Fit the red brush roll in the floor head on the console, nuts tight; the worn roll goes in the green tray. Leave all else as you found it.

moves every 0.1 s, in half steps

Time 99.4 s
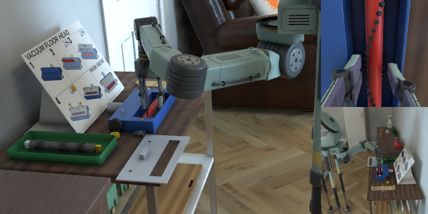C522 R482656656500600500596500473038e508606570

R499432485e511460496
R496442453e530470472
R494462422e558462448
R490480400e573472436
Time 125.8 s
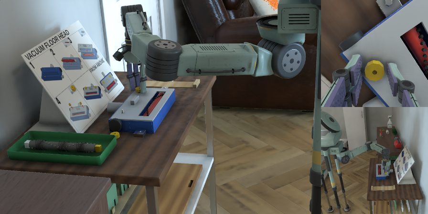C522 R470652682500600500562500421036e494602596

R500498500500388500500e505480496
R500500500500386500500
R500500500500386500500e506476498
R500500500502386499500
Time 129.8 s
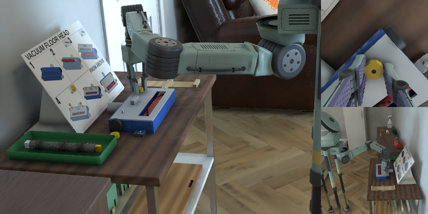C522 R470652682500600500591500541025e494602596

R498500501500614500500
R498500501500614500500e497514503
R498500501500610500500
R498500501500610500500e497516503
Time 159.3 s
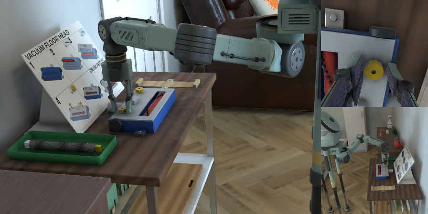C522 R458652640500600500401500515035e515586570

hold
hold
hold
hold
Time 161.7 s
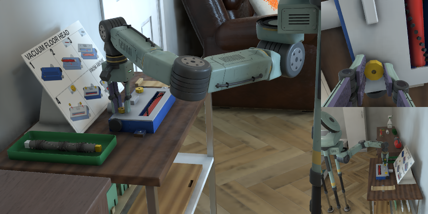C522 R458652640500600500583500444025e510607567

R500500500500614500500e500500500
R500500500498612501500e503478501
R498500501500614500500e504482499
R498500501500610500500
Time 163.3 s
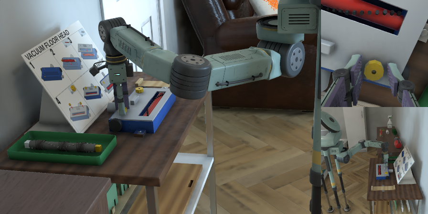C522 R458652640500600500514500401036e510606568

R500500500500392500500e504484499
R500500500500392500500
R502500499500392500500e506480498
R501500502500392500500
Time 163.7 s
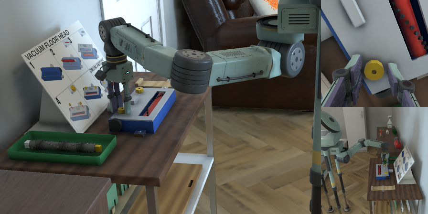C522 R458652640500600500582500442036e511602567

R500500500500392500500e504480501
R500500500500394500500
R500500500500392500500e506476500
R501498502500392500500
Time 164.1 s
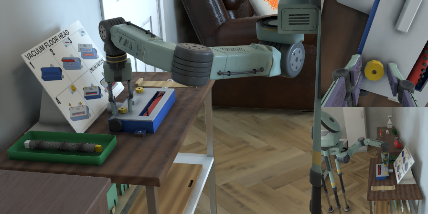C522 R458652640500600500598500518036e512598568

R500500500500394500500e506478500
R500500500500394500500
R501500502500392500500e505478502
R499500503500394500500
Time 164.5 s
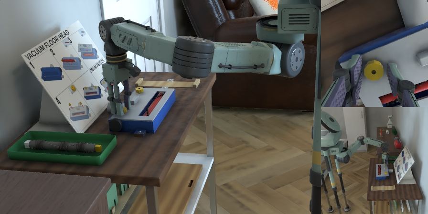C522 R458652640500600499556500583036e513593568

R498500501500394500500e506474504
R500500500501392502500
R499500498501394502500e510472503
R500500500502392499500e502496499
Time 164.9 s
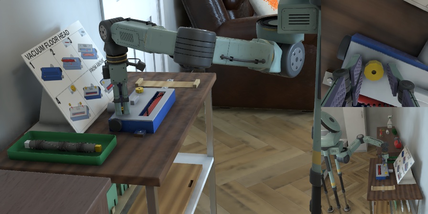C522 R458652640500600500479500598036e514588569

R498498501502396499500
R498500501500400500500
R500500500500436500500
R500500500500476500500
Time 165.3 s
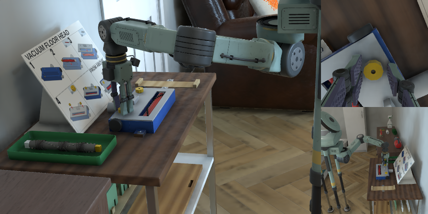C522 R458652640500600500430500571036e514587570

hold
R500500500500500500464
hold
hold
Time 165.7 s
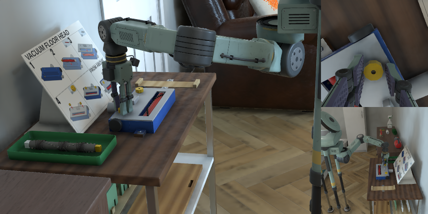C522 R458652640500600500429500570028e514587570

hold
hold
hold
hold
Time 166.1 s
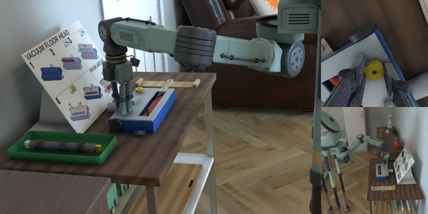C522 R458652640500600500429500570025e515587570

hold
hold
hold
R498500501500544500500
R498500501500586500500e494522496
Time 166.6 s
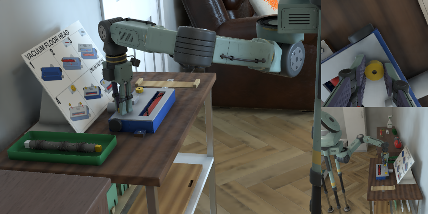C522 R458652640500600500438500578025e514588569

R498500501500602500500
R498500501500602500500e494524496
R498500501500604500500
R500500500500606500500e496524495
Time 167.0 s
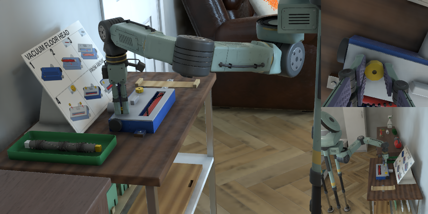C522 R458652640500600500509500600025e513594568

R500500500500604500500
R500502500500602500500e497520497
R498502501500600500500
R498502501500600500500e496520499
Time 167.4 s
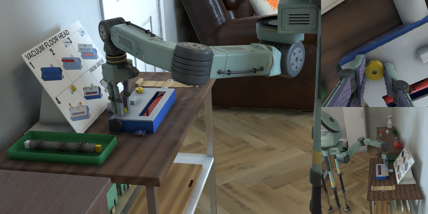C522 R458652640500600500576500565025e512598568

R498502501500602500500
R498502501500604500500e496520499
R498502501500602500500e497514499
R498502501500600500500
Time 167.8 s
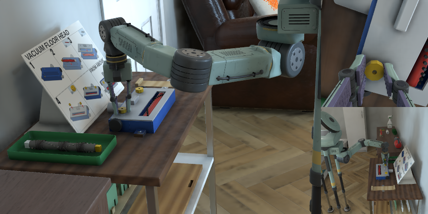C522 R458652640500600500600500494025e511602568

R498502501500602500500e496514501
R498502501500604500500
R498502501500602500500e496514501
R499502503500602500500
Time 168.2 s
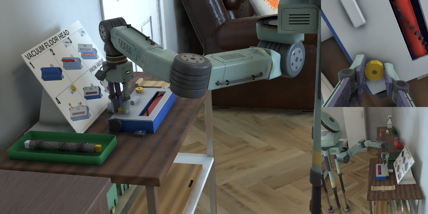C522 R458652640500600500568500426025e510606568

R499502503500600500500e498510501
R499502503500602500500
R498502501500602500500e497504503
R500502500499600498500e504480499
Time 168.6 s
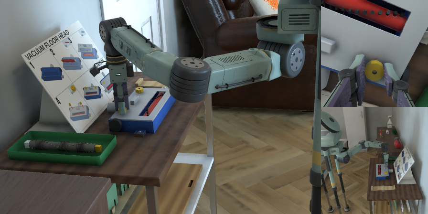C522 R458652640500600500498500400025e510608568

R500502500500582500500
R501502502500562500500e499496503
R499502503500538500500
hold
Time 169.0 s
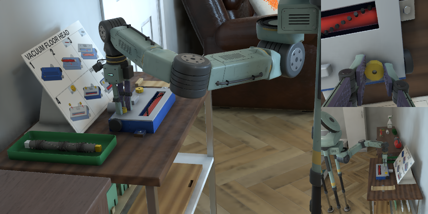C522 R458652640500600500456500410025e510605568

hold
hold
R500500500500500500500
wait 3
R500500500500500500517
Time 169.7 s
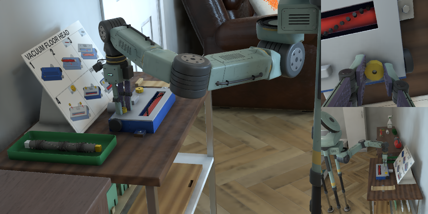C522 R458652640500600500454500411025e510605568

hold
hold
hold
hold
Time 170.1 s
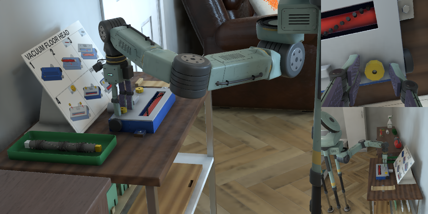C522 R458652640500600500454500411042e510605568

hold
R500496500
R501482502500502500500
R503464501
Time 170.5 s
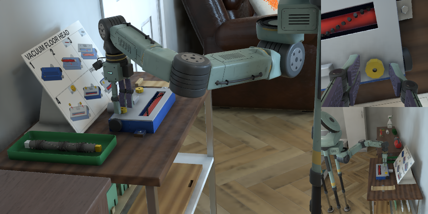C522 R458649640500600500453500412042e510605568

R511448500
R528440501500500500540e514452497
R554440502500500500540e531430487
R575448503500500500540e538442480
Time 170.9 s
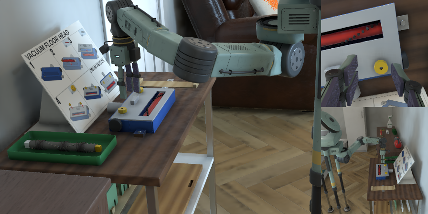C522 R467637640499600500453500412053e514595567

R584458502500500500540e536466477
R577468502499500498534e529480479
R562476501e523484486
R539486501
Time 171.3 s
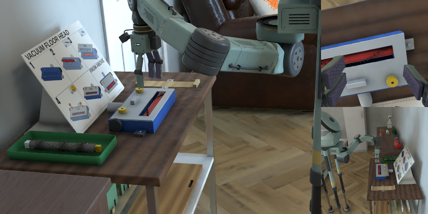C522 R482630641499600500453499412087e521589562

R517494500
hold
R500500500
hold
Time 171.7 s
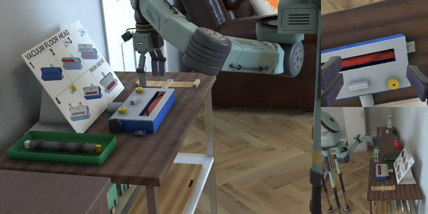C522 R483630641500600500453500412091e521589562

hold
hold
hold
hold
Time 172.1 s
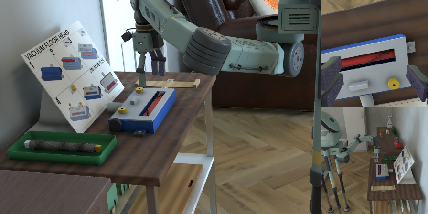C522 R483630641500600500453500412091e521589562

hold
hold
hold
hold
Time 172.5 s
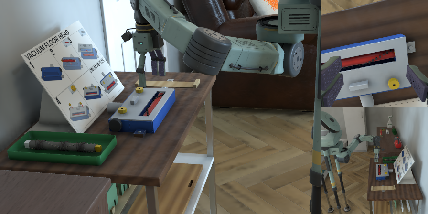C522 R483630641500600500453500412091e521589562

done
